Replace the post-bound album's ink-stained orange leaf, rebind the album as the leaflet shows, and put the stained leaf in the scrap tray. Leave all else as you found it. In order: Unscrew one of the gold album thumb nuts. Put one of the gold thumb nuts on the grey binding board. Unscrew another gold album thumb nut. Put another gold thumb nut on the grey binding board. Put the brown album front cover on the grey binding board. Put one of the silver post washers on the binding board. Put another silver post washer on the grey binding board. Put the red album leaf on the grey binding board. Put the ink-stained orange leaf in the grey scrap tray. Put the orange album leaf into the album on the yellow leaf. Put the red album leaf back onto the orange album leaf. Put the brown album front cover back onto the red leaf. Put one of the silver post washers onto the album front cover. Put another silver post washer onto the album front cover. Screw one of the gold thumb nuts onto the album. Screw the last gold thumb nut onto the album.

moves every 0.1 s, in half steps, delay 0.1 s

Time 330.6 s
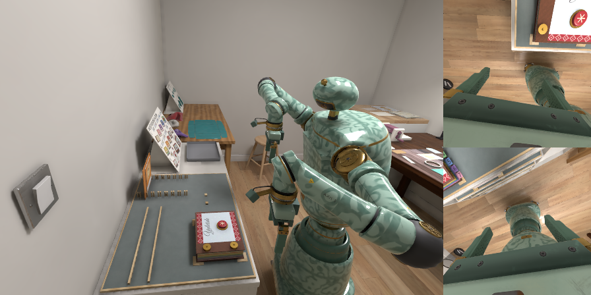C525 R560613472500600501505499600110e560547544 L545624370500600501506499600110e605589333

hold
R502494501e507488497 L502494501
R503480499e518464497 L503480499e502488501
R504464500499500502500e528444496 L503464499e502476501
R504452500e531436495 L504452500501500503500e499470502
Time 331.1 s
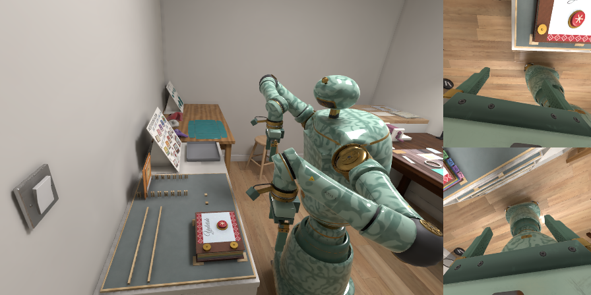C525 R560610472500600501505499600110e562544543 L545621369500600501506499600110e605588333

R502444501e531436495 L502444501e496468502
R500450500e524444496 L502450501e495466504
R500456500e519450495 L500456500e498462503
R502458501e516454496 L500458500e499458502
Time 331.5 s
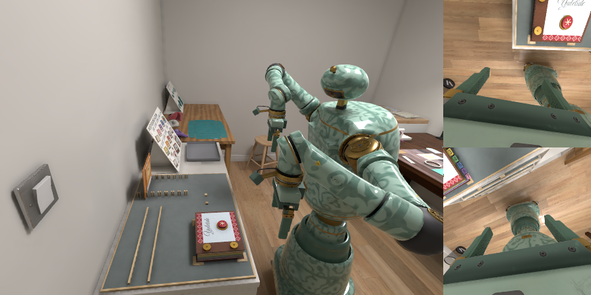C525 R560599472500600500505500600110e569530543 L545610370499600501506499600110e605581334

R500458500e516456496 L500458500e501458503
R499464502e512460496 L502464501e501462503
R499470502e509462496 L500470500e502460501
R500478500e506468494 L498478499501500498500e502462501
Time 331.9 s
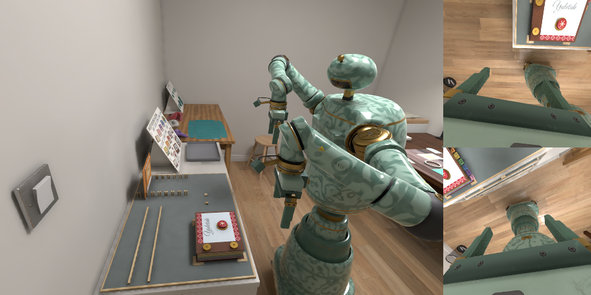C525 R560591472500600500505500600110e572520542 L545601370499600501506499600110e605572334

R500490500e502484497 Le500480500
Re501498498
hold
R500496500500500500500 L500498500
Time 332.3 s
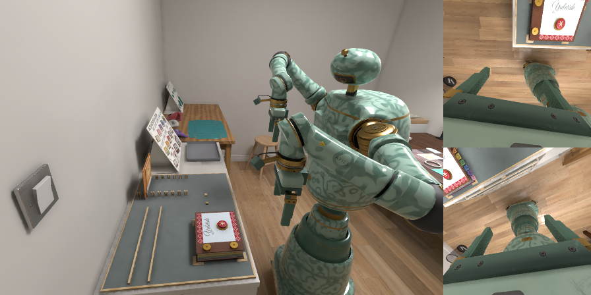C525 R560589472500600500505500600110e573516541 L545600369500600501506499600110e605567334

hold
hold
B502501501
B506502503
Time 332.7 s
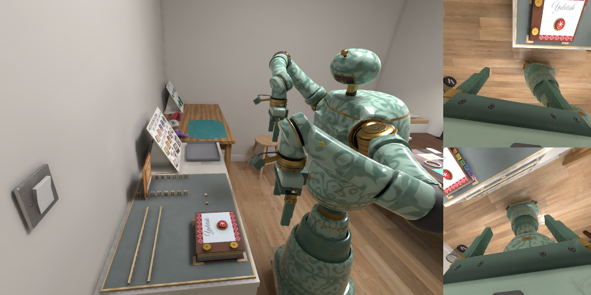C525 R560589472500600500505500600110e573516541 L545600369500600501506499600110e605568334

B509502506
B513503508
B516505510
B519506512
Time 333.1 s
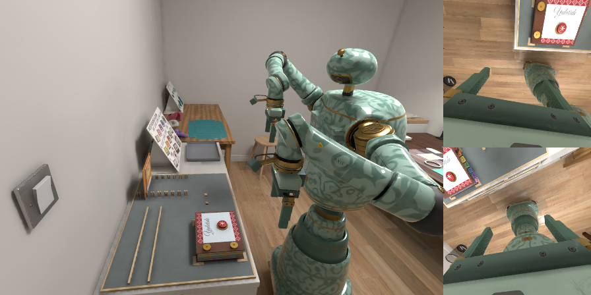C525 R555589469500600500503500600110e568516539 L542600367500600501504499600110e603568333

B522506513
B524507514
R499500502 B526508515
B527508516
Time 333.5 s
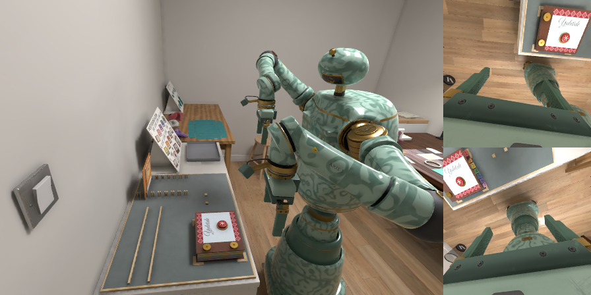C525 R545589463500600500499500600110e556516534 L536600360500600501500499600110e599567329

B528508517
B528508517
B528508517
B527508516
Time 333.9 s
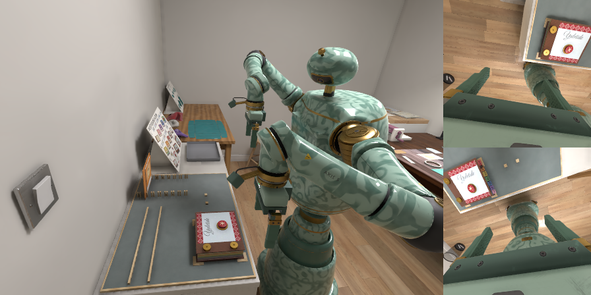C525 R533589455500600500494500600110e540516526 L529600351500600501495499600110e594567324

B525508515
B524507515
B522507514
B519506511
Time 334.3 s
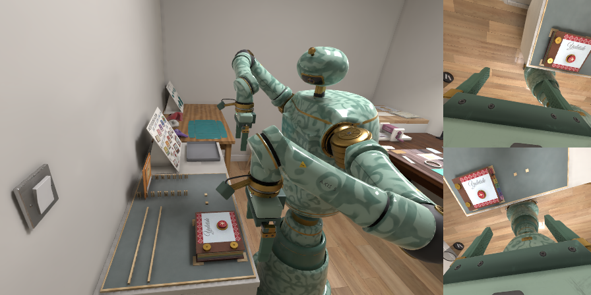C525 R522589447500600500489499599110e526516518 L524600343500600501490499599110e590567319

B516504509
B513503508
B509503506
B505502503
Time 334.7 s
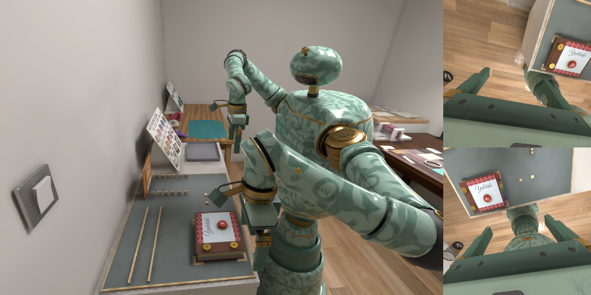C525 R516589442500600500487500599110e517516513 L521600338500600501487499599110e587567315

hold
hold
hold
hold
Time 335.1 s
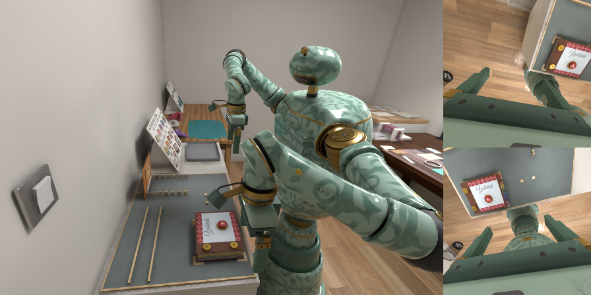C525 R516589441500600500486500599110e516516512 L521600338500600501487499599110e586567315

hold
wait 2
E496501
E478504
E447509
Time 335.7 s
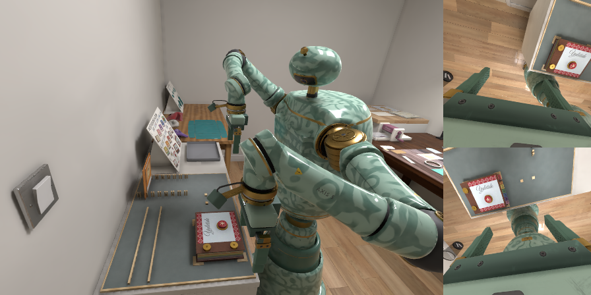C525 R516589441500600500486500599110e516516512 L521600338500600501487499599110e586567315

E413514
E386519
E373521
E376521
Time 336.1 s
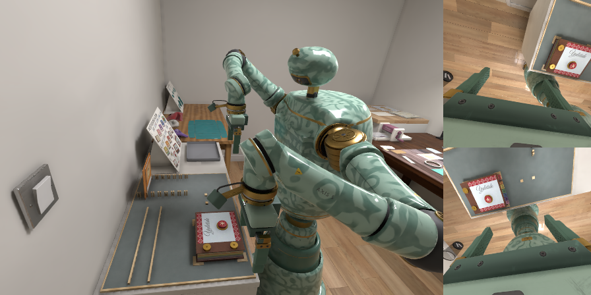C525 R516589441500600500486500599110e516516512 L521600338500600501487499599110e586567315

E395518
E427512
hold
hold
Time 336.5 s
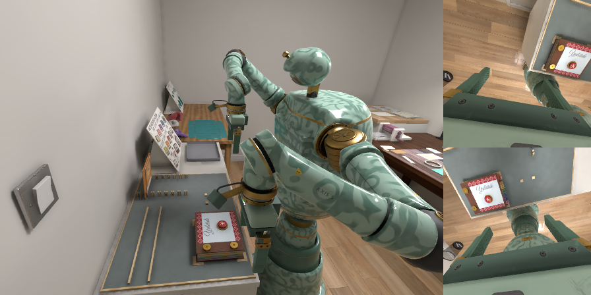C525 R516589441500600500486500599110e516516512 L521600338500600501487499599110e586567315

hold
hold
hold
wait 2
R499508506500492500500 L500502504500510500500
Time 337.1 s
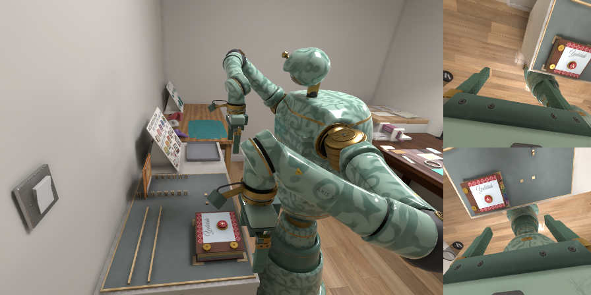C525 R516589441500600500486500599110e516516512 L521600338500600501487499599110e586567315

R494520515500478500500 L499506508500524500500
R486546532500452500500 L494514517500554500500
R478570549500426500500 L491522527498580500500
R473586560500412500500 L490528533498594500500
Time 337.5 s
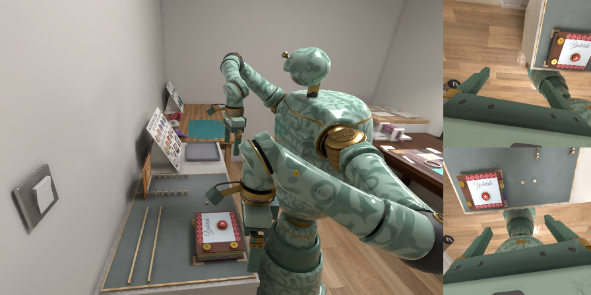C525 R514594445500600500467500594110e512522515 L520602339500600501509499600110e585569315

R473590562500404502500 L490528533500602500500
R473592562500402502500 L490528533500604502500
R473592562502404502500 L490530531500604502500e477538509
R475588561502408502500 L490530531500604500500e475538511
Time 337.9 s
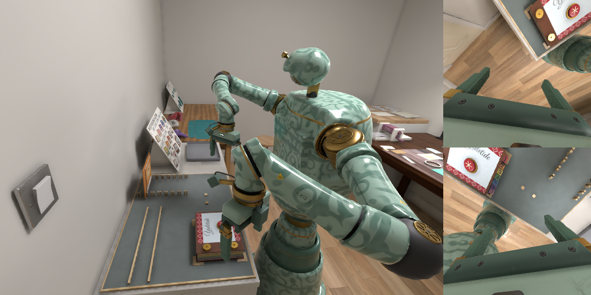C525 R508614458500600499413500550110e503544529 L518608347500600501575500566110e581574316

R476578555502416500500 L490530531500604500500e475532511
R484554538500442500500 L492528533500602500500e477528511
R492528519500470502500 L492528531498602500500e479526511
R497510508500488502500 L492530531500604500500e479530513
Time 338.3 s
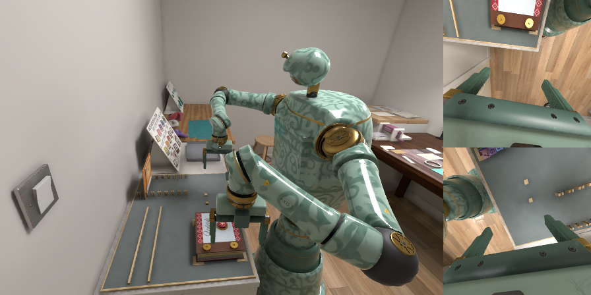C525 R503630469501600500400501492110e504563541 L515615354500600501600500493110e575582318

L492530533500604500500e478532515
L490530533500602502500e480526515
L490530533500602500500e480528516
L490528531500604500500e480528516
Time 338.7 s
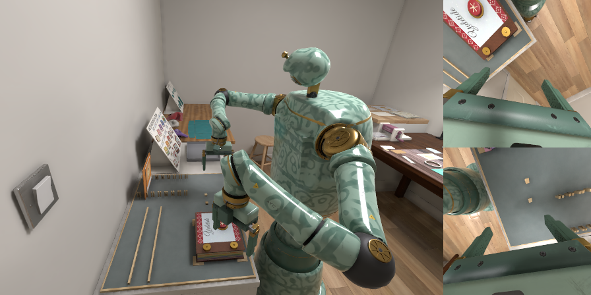C525 R502632470500600500401500486110e504564542 L513621361500600500565500424110e570588321

L490528531500604500500e480530518
L490530533500602500500e480532520
L490530533500604500500e482528518
L492530533502604500500e484524518
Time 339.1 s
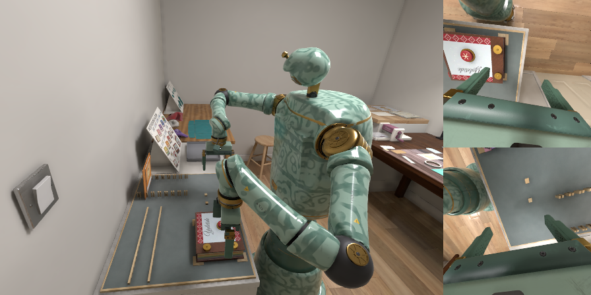C525 R502632470500600500401500487110e504564542 L511628368500600500491500400110e565595326

L492528531502602500500e484528522
L491526529500598500500e484528522
L491524527500590500500e487528524
L494518521500564500500e492524519
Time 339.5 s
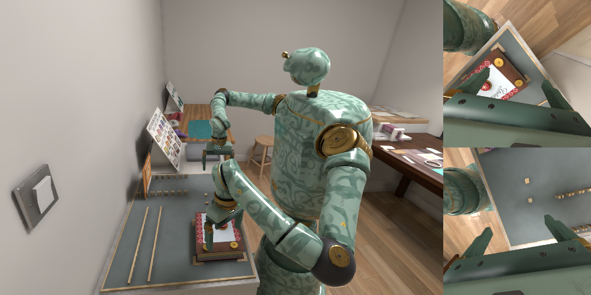C525 R502632470500600500401500487110e504564542 L509635375501600500423500436110e562601330

L497510512500536502500
hold
L500500500500502500500
hold
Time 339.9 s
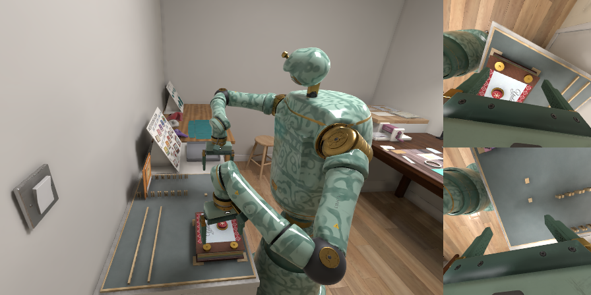C525 R502632470500600500401500487110e504564542 L508637378500600500407500464110e561604333

hold
hold
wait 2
L511504505500508500460
L522510512500520500460
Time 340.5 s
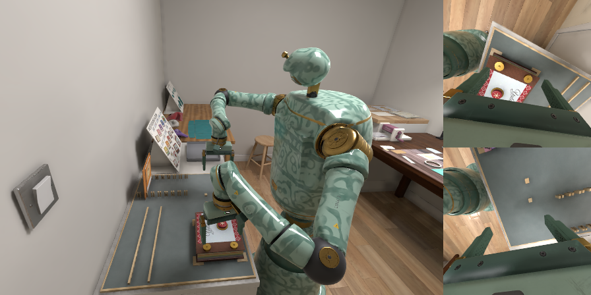C525 R502632470500600500401500487110e504564542 L508637378500600500407500464110e560604333

L539520522500534500460
L550530528500544500467
L541534523500536500500
L524532513500522498500
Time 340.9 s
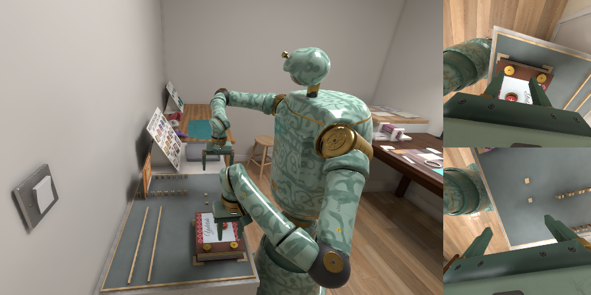C525 R502632470500600500401500487110e504564542 L515642382500600500401500487038e565609334

L511536507
L504540502e525540525
L502532500e521534522
L500518500
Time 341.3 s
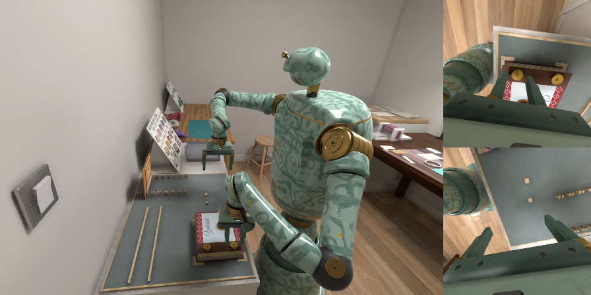C525 R502632470500600500401500487110e504564542 L518650384500600500400500497038e570616338

L500508500
L500502500500500500462
hold
hold
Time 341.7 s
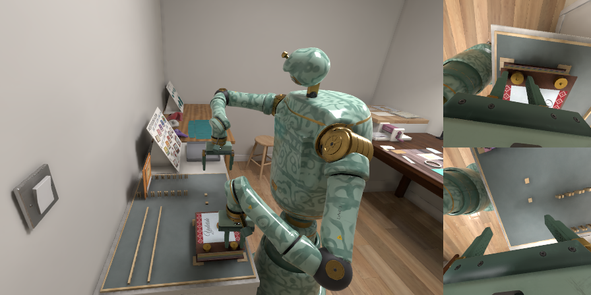C525 R502632470500600500401500487110e504564542 L518653384500600500400500497033e572619340

hold
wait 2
L502498500500452502500
L502498500500402502500e496482484
L500498500500384502500
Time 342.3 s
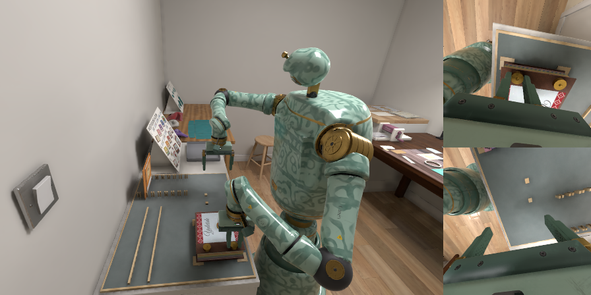C525 R502632470500600500401500487110e504564542 L518653384500600500401500483025e572618339

L500498500500384500500e492480487
L500498500500384500500
L500498500500384502500
L502498500498384502500e495486489
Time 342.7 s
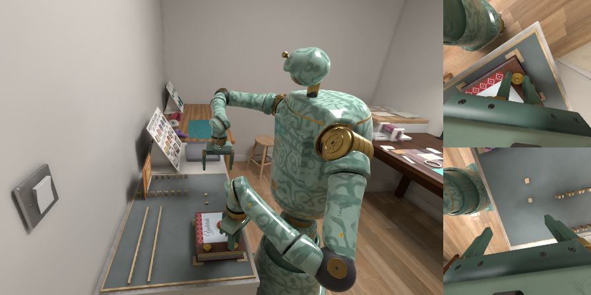C525 R502632470500600500401500487110e504564542 L518653384500600500451500413023e570614336

L502498500498384500500
L502498502500384500500
L502498502498382500500e493486493
L502498502498384500500
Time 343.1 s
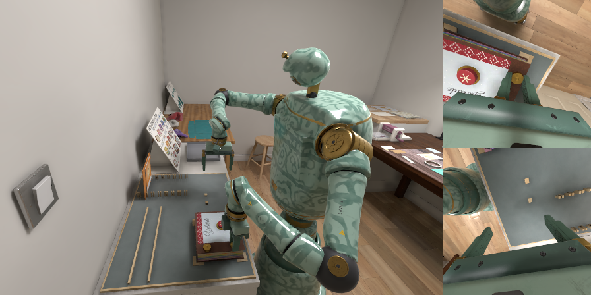C525 R502632470500600500401500487110e504564542 L518653384500600501536501407023e569610333

L500498502500384500500
L500498502500384500500e495488495
L500498502500384502500
L500498502500384502500
